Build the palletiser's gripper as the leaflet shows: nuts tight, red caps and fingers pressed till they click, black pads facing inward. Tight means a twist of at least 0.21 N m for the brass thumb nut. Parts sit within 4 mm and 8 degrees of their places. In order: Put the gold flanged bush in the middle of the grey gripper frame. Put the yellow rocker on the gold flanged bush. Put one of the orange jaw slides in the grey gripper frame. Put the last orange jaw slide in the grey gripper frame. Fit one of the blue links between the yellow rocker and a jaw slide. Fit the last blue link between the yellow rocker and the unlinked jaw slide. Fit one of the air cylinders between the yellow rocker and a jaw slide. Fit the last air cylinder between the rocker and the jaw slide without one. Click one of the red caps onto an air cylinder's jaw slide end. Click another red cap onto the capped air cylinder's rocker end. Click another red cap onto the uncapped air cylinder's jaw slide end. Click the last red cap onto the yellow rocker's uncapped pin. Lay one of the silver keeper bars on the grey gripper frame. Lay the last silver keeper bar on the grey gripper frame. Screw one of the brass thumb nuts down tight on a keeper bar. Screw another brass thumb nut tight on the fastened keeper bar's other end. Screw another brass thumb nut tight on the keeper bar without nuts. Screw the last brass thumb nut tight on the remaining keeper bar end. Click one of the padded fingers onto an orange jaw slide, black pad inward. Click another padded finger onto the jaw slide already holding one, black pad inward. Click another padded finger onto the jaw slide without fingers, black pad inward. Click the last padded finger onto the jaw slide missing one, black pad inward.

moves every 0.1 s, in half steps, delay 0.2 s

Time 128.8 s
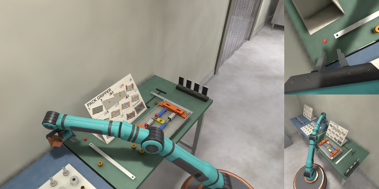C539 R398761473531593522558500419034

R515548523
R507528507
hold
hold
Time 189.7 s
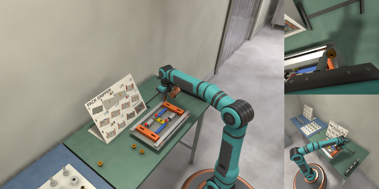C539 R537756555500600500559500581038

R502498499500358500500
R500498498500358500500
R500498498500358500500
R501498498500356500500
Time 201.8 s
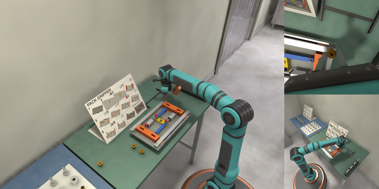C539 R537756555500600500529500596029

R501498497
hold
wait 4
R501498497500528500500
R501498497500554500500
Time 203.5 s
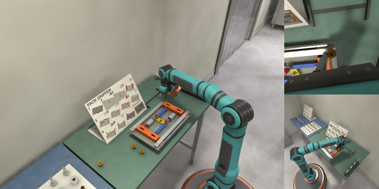C539 R537756555500600500554500584027

hold
R502496499
R501482497500496500500
R499456496500490500500
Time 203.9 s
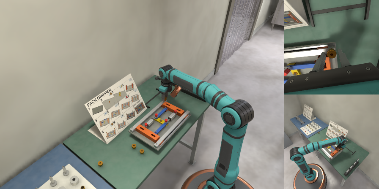C539 R537756555500600500555500583040

R494434480500468500500
R484424456500436500500
R472432431500408500500
R465448413500394500500
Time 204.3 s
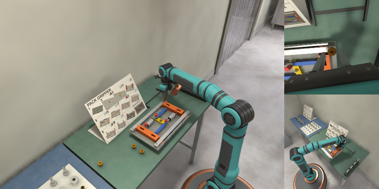C539 R537749554500600500547500589040

R462464403500388500500
R459478396500386500500
R458486392500386500500
R456494390500386500500
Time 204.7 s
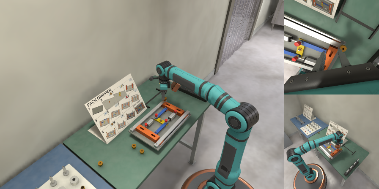C539 R531741540500600500488500599040

R456496388499388502503
R457496390499388502500
R457496390499386502500
R457498390498386501500
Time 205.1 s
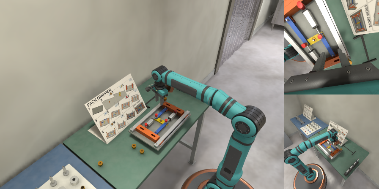C539 R523740522500600500429500571043

R455498389498386501500
R457498388498388501500
R457498388498388500500
R456498389500386502500
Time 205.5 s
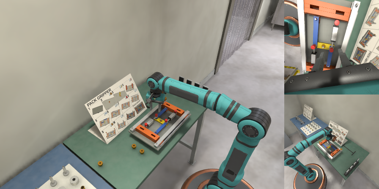C539 R516740504500600500401500512043

R456498389500386502500
R457498389499386502500
R457502389497388501503
R457508389497388500500
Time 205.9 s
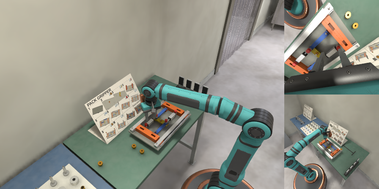C539 R508740485500600501415501448043

R457526391497388500500
R457548393498390501500
R461576405498404501500
R470604425498424501500
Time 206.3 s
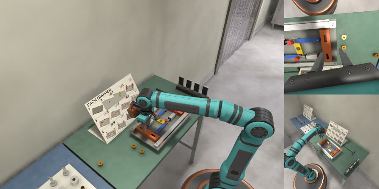C539 R501743467501600501464501407046

R481616450498448500500
R491614472
R499588488498488502500
R502554496
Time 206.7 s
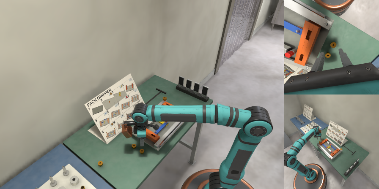C539 R496759455501600500507500400046

hold
R502506500
hold
hold
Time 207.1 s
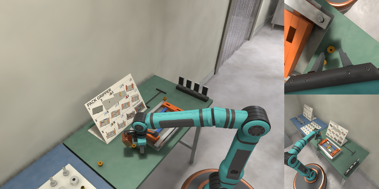C539 R496769454500600500510500400046

hold
hold
hold
R502498500
R504500502
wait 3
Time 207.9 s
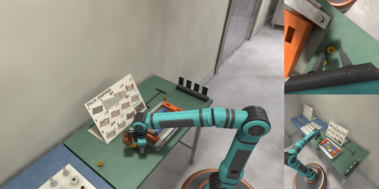C539 R495769454500600500510500400046

R502516500
R504534500
R504544500
R504536500
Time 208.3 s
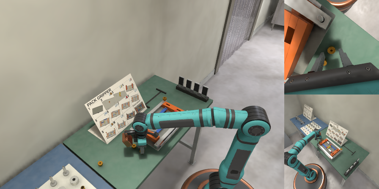C539 R496772455500600500510500400046

R502520500
R502510500500500500493
R502502500
hold
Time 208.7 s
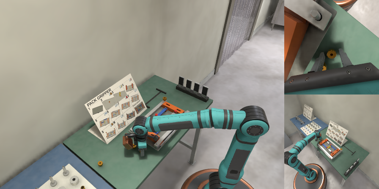C539 R496777455500600500510500400042

hold
R502496500500500500477
hold
hold
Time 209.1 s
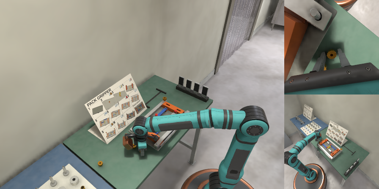C539 R496777455500600500510500400027

hold
R502492500500498500500
R500466504500488500500
R495436514500474500500
R486410537500444502500
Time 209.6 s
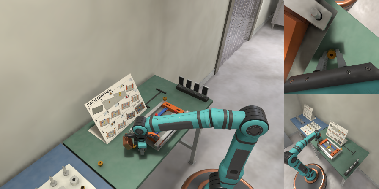C539 R496776455500600500511500401027

R474402561500418502500
R463410584500398500500
R456424597502392501500
R452438604503388499500
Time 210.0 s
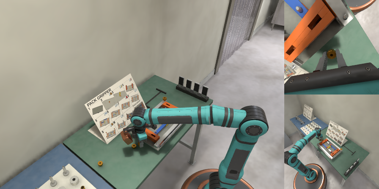C539 R492761463500600499550500413027

R453448603502390501500
R456466595501398499500
R466480581500414500500
R478494554502444499500
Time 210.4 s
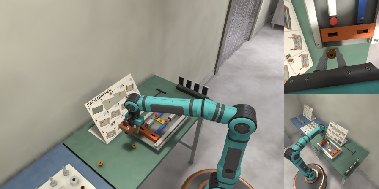C539 R484752480500600499591500460027

hold
R499500506502490500500
hold
hold
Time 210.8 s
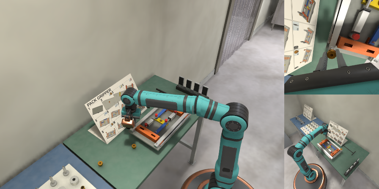C539 R481751487500600500599500483027

hold
R502500500
R502504500
R502510500
R502514500
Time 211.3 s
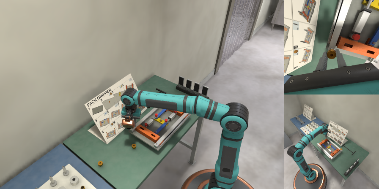C539 R481752487500600500599500484027

R502516500
R502516500500508500500
R502512500500546500500
R502506502500588502500
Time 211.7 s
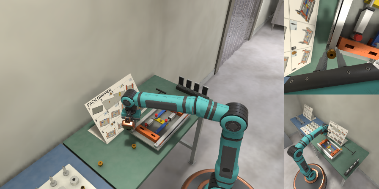C539 R480755487500600500599500483027

R502502500500622502500
R502502499501636502500
R502500499500640500500
R500500500500640500500
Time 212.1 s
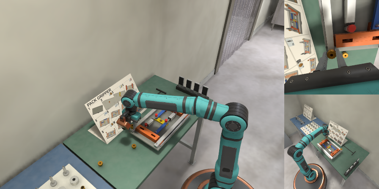C539 R481756487500600500572500431027

R502500501502640501500
R502500501502642501500
R502500500502642500500
R502500500500642500500
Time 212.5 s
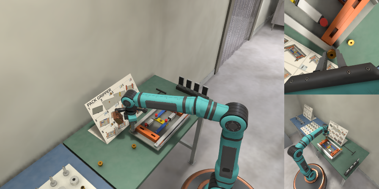C539 R481756487500600500500500400027

R502500500500640500500
R502500499502640499500
R501500502502640499500
R501500501500640500500
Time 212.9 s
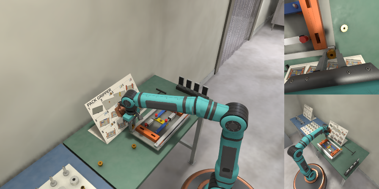C539 R481756487500600500427500432027

R502500501500640500500
R502500501500640500500
R502500500500642498500
R502500500500642498500
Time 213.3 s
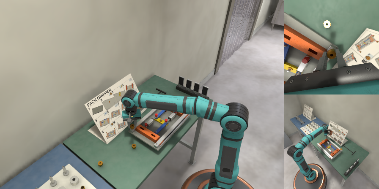C539 R481756487500600500400500506027

R502500499500642500500
R502500499500640500500
R503500500500640500500
R503500500498640499500
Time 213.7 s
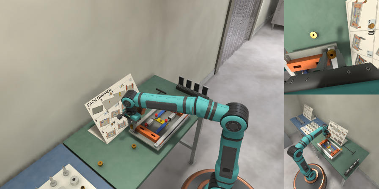C539 R481756487499600500437500577027

R502500501498634499500
R502500501498598499500
R502500500500556500500
hold
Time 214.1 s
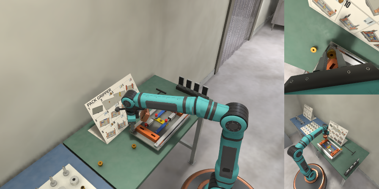C539 R481756487500600500507500600027

hold
hold
hold
R502500500500452500511
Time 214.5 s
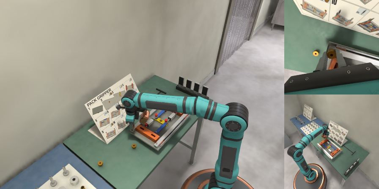C539 R481756487500600500517500599027

R502500500500406500500
R502498500500370500500
R504496500500360500500
R502496500500358500500
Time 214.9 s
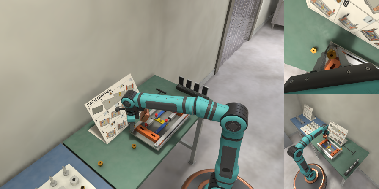C539 R480756487500600500476500597038

R503498499500356500500
R503498500500356500500
R503498500500356500500
R503496501500358500500
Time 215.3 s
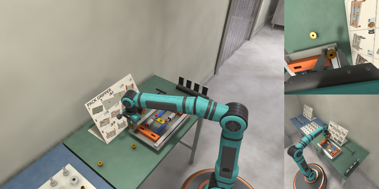C539 R481756487500600500412500547038

R502496499500358500500
R502496500500358502500
R502498498500356502500
R503498499499356502500
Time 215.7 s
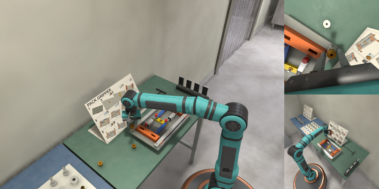C539 R481756487500600500406500467038

R503498499500358500500
R503496500500358500500
R503496501500358500500
R503496501500356500500
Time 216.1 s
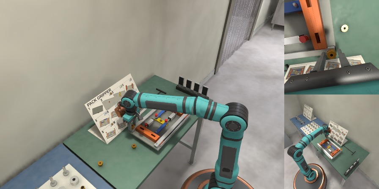C539 R481756487500600500461500408038

R502498500500356500500
R502498500500358500500
R502498500498358500500
R502496501498358499500
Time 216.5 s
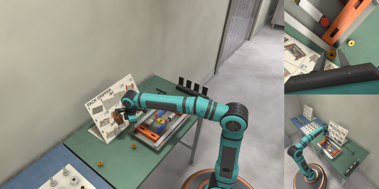C539 R481756487500600501542500409038

R502498501500356500500
R502498499500356500500
R502498499500358500500
R502496499500358500500
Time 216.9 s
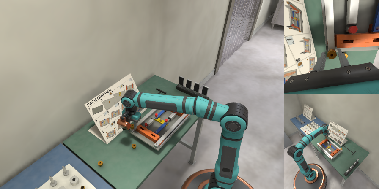C539 R481756487500600500595500470038

R502496500498358500500
R502496500500356500500
R503498499500372500485
R503498499500450500500
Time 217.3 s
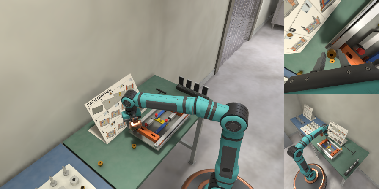C539 R481756487500600500586500550038

R503498500500538500500
R503498500500606500500
R503498500500634500500
R503498499500642500493
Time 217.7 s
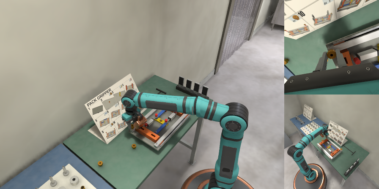C539 R481756487500600500585500553028

R503498499500644500500
R502498500500644500504
R502498500500644500500
R502498499500644500500
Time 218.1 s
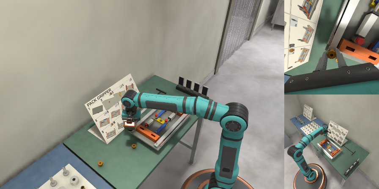C539 R481756487500600500596500473028

R502498499500642500500
R502498499500642500500
R500498500502642501500
R502498501502644501500
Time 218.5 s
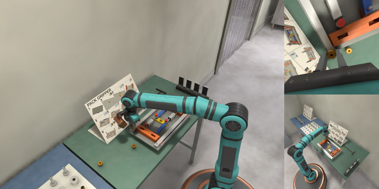C539 R481756487501600500545500410028

R502496501502644501500
R502496500500644502500
R502496500500642500500
R503496501500642500500
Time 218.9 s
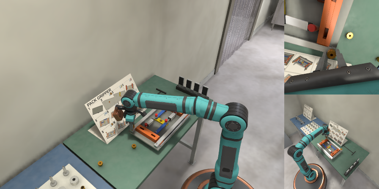C539 R481756487500600500463500407027

R503496501500642500504
R503496500500644500500
R502496501500644500500
R502496501500644500500
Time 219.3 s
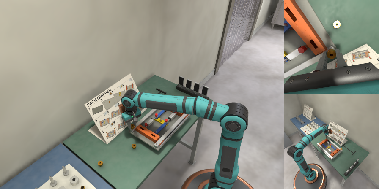C539 R481756487500600499407500464027

R502496500500642500500
R502496500500642500500
R502496499500642500500
R503496501500644500500
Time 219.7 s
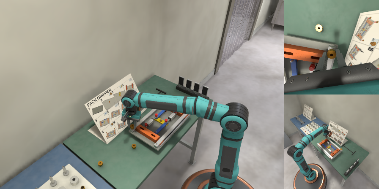C539 R481756487500600500411500545027

R503496500500644500500
R502496501500644500500
R502496501500636500500
R502496501500596500500
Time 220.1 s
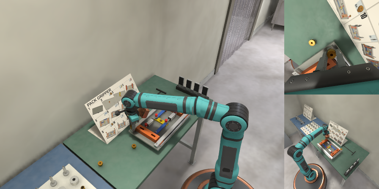C539 R481756487499600500473500596027

R502496500500552500500
hold
hold
hold
